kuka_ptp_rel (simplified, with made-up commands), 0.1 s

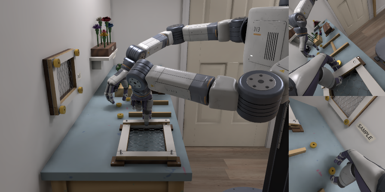R joints 81 57 -95 93 -114 44 -148, 628 -293 37, 0 0 -100, 97 24 0, 42, tips 15 18 124, 24 75 126, 7 76 126, -10 40 66, -22 39 60. L joints 68 14 -70 67 96 -75 -61, 565 -36 38, 0 0 -100, 27 96 0, 21, tips 15 -28 124, 24 -64 125, 7 -64 125, -10 -43 56, -22 -42 51. Torso joints 637. Base. Camera 781 732 399, -25 -91 -32, -96 26 0

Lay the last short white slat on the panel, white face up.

R: GRIP(42.4)
L: PTP_REL {A1 -0.11, A2 -0.14, A3 -0.03, A4 -0.28, A5 -0.06, A6 0.08, A7 -0.19}
L: GRIP(6.3)
